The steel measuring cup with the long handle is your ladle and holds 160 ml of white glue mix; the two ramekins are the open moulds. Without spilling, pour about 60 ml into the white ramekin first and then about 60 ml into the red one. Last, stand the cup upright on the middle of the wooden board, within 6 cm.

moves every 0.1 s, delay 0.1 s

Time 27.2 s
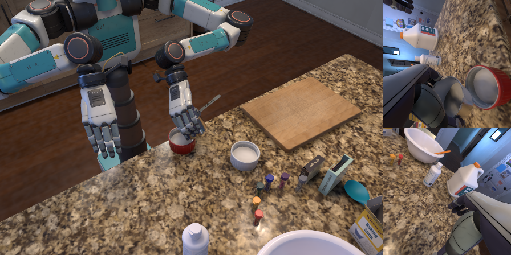C545 R448643383500600501531501405093t515490622i521603619m504605623r487606620l472601598e360618401 L498666416553584487527498596070t516495623i521405622m503415623r488418620l472417606e538632504

L501499500502500508500
L501499500501500504500
L500499500
hold
hold
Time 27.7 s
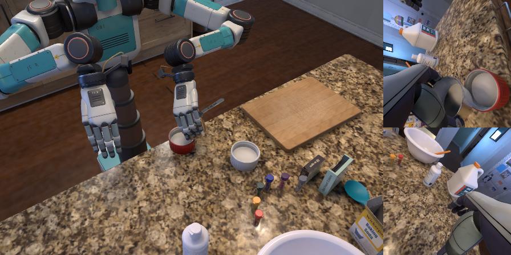C545 R448643383500600501531501405093t515490622i521603619m504605623r487606620l472601598e360618401 L499667416542590490527498596070t516495623i521405622m503415623r488418620l472417606e539633506

hold
hold
L500500500
hold
L500500501
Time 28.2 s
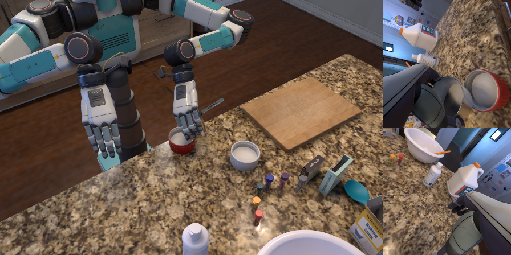C545 R448643383500600501531501405093t515490622i521603619m504605623r487606620l472601598e360618401 L499667416542590490527498596070t516495623i521405622m503415623r488418620l472417606e539633506

hold
hold
hold
L506499503500500501500
L515499507501500503500
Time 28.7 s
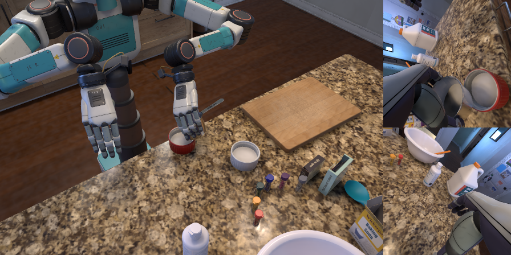C545 R448643383500600501531501405093t515490622i521603619m504605623r487606620l472601598e360618401 L499667416542590490527498596070t516495623i521405622m503415623r488418620l472417606e539633507

L529498513502500507500
L541497518503500511500
L550497521505500517500
L554497523506500522500
L557497523506499521500
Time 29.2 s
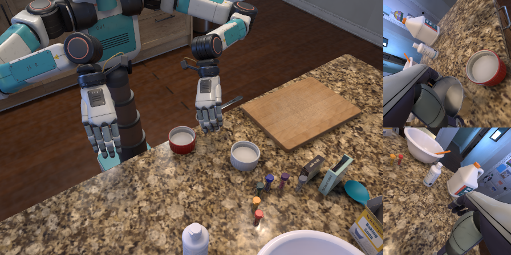C545 R448642384500600501531501405093t515490622i521603619m504605623r487606620l472601598e360618401 L516667424526597495527498596070t516495623i521405622m503415623r488418620l472417606e544631523

L558499524505499517500e504493529
L557500525503500510500
L557500524
L557501524500500500500
L557501524
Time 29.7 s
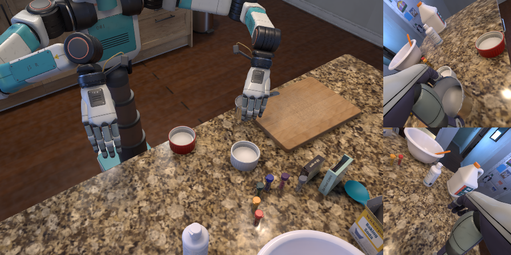C545 R448643384500600501531501405093t515490622i521603619m504605623r487606620l472601598e360618401 L550666438500600502527498596070t516495623i521405622m503415623r488418620l472417606e547628540

L557501524
L557502523
L557505523e501495494
L554509522
L545518519
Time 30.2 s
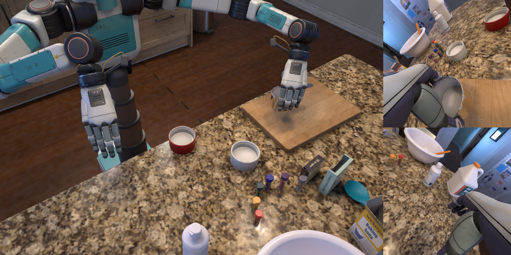C545 R448643384500600501531501405093t515490622i521603619m504605623r487606620l472601598e360618401 L578668449500600502527498596070t516495623i521405622m503415623r488418620l472417606e547627540

L533526514
L519524508
L509515504
L503508502
L501505501
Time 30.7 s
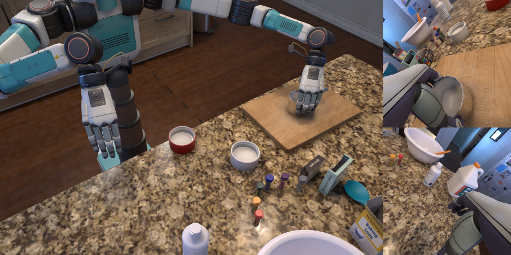C545 R448643383500600501531501405093t515490622i521603619m504605623r487606620l472601598e360618401 L594679456500600502527498596070t516495623i521405622m503415623r488418620l472417606e546630533

hold
hold
L500500500
hold
hold
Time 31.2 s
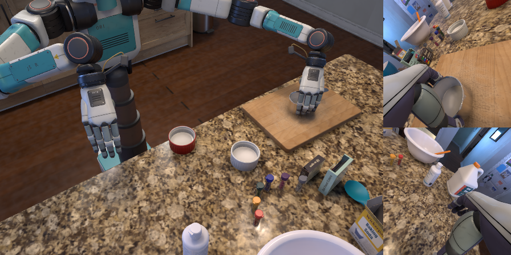C545 R448643384500600501531501405093t515490622i521603619m504605623r487606620l472601598e360618401 L594680456501600502527498596070t516495623i521405622m503415623r488418620l472417606e546630533

hold
L500499500
hold
hold
hold
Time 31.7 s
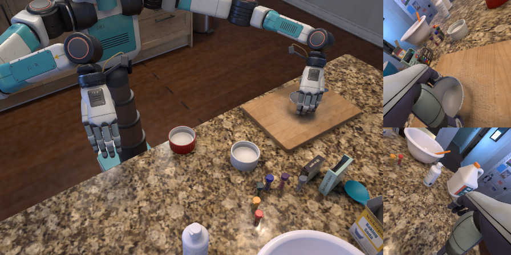C545 R448643383500600501531501405093t515490622i521603619m504605623r487606620l472601598e360618401 L594680456501600502527498596070t516495623i521405622m503415623r488418620l472417606e546630533

Lt502463492i499518502m501515498l500502501
Lt501482498i500508501m500507499l500500501
Lt500501500i500499500m499500500
Lm500499500r500499500l500498499
Ll500497499
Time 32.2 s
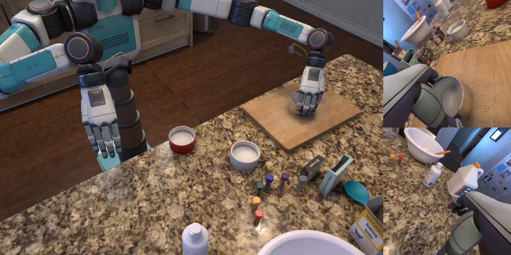C545 R448643383500600501531501405093t515490622i521603619m504605623r487606620l472601598e360618401 L594680456501600502527498596071t516496623i521405621m503414623r488418620l472418606e546630533

Lt500499500i500501500m501499500r500498500l500497499
Lt500500499i500501500m500498500r500497500l500497499
Lt500504499i500497499m500494500r500494500l500496499
Lt500508499i500495499m500489500r500488500l500492497
Lt499511499i500494498m500487500r500486500l500492497
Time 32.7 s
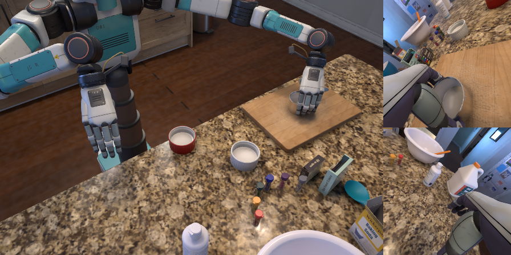C545 R448643383500600501531501405093t515490622i521603619m504605623r487606620l472601598e360618401 L594680456501600502527498596081t516501622i521400620m503409624r488413620l472412605e546630533

Lt500509500i500497499m500487500r500486500l500489495
Lt500505500m501492499r500492500
Lt500501500l500494497
L500497501r500497500
L500493501r500497500
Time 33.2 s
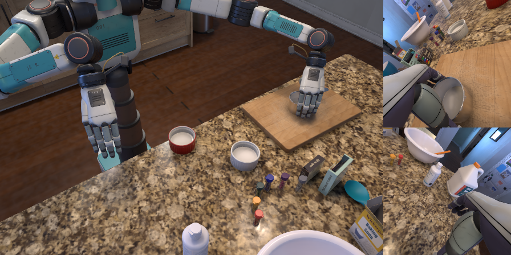C545 R448643384500600501531501405093t515490622i521603619m504605623r487606620l472601598e360618401 L594680456501600502527498596093t515511622i521396619m504395623r488398620l472400599e546630533

L500483501
L500473500
L499463500
L498455501
L494453504
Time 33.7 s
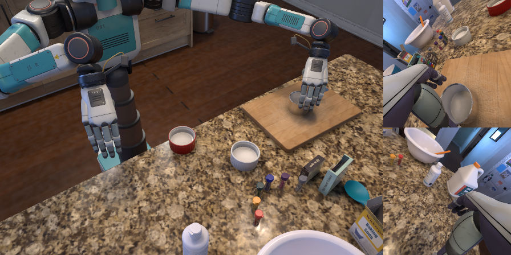C545 R448643383500600501531501405093t515490622i521603619m504605623r487606620l472601598e360618401 L594668456501600502527498596093t515510622i521396619m504395623r487395620l472399599e547626534

L486456509
L476464515
L468473521e500491540
L466482522
L468487520
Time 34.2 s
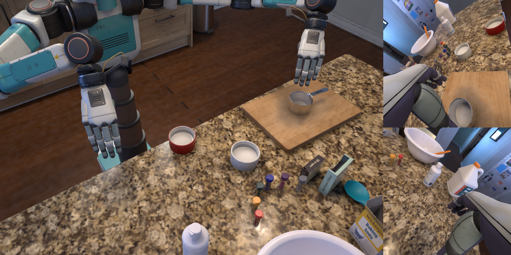C545 R448643383500600501531501405093t515490622i521603619m504605623r487606620l472601598e360618401 L585647462502600502527498596093t515510622i521396619m504395623r487395620l472399599e547620546

L475491515
L483494510
L491497505
L497499502
hold
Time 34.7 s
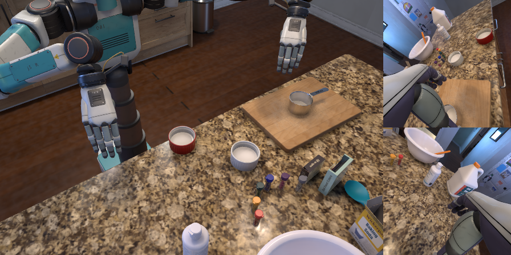C545 R448642384500600501531501405093t515490622i521603619m504605623r487606620l472601598e360618401 L573643469501600502527498596093t515510622i521396619m504395623r487395620l472399599e546618559

hold
hold
hold
hold
hold
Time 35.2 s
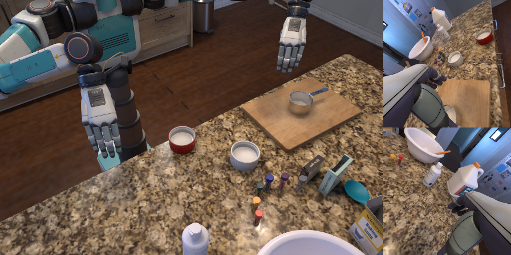C545 R448643384500600501531501405093t515490622i521603619m504605623r487606620l472601598e360618401 L573643469501600502527498596093t515510622i521396619m504395623r487395620l472399599e546618559

hold
hold
hold
hold
hold
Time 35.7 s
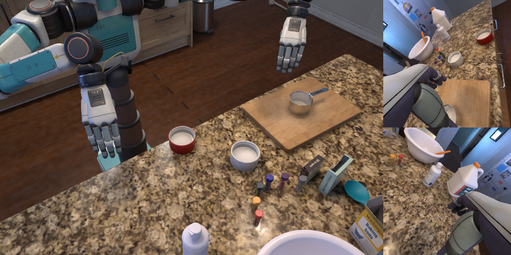C545 R448643384500600501531501405093t515490622i521603619m504605623r487606620l472601598e360618401 L573643469501600502527498596093t515510622i521396619m504395623r487395620l472399599e546618559

hold
hold
hold
hold
hold
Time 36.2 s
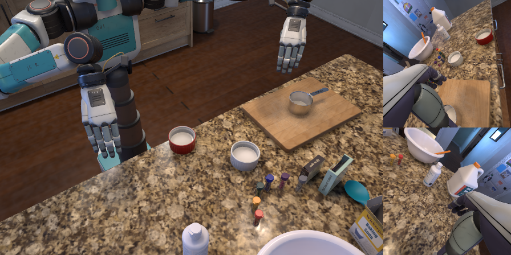C545 R448643384500600501531501405093t515490622i521603619m504605623r487606620l472601598e360618401 L573643469501600502527498596093t515510622i521396619m504395623r487395620l472399599e546618559

done
